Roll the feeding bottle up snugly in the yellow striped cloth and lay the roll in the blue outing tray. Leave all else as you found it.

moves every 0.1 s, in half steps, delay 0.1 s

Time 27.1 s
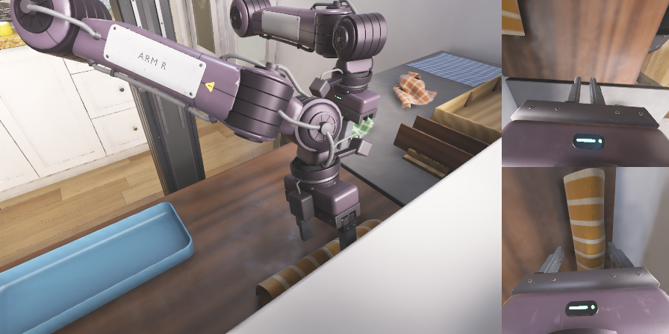C540 R530601315518594472551466421085e439520353 L546587374500600500445500584016e499538451

hold
hold
hold
hold
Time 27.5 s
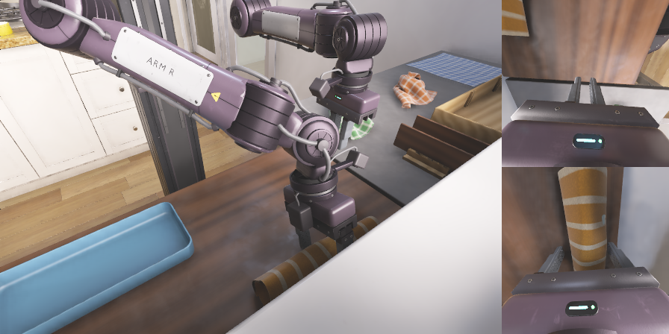C540 R530606315519594472551466421085e441519354 L546588373500600500445500584016e499538451

hold
hold
R494498501
hold
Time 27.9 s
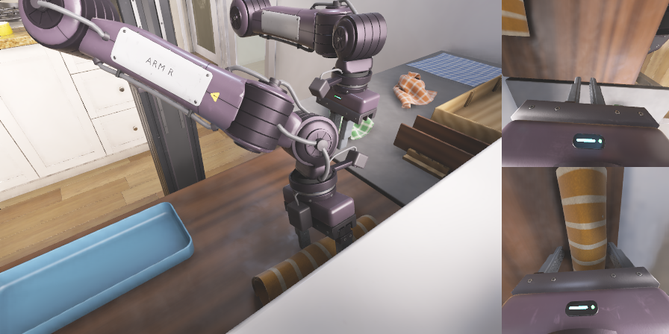C540 R530606315519594472551466421085e441519354 L546587374500600500445500584016e499538451

R497498501
hold
hold
R496498502500500500460
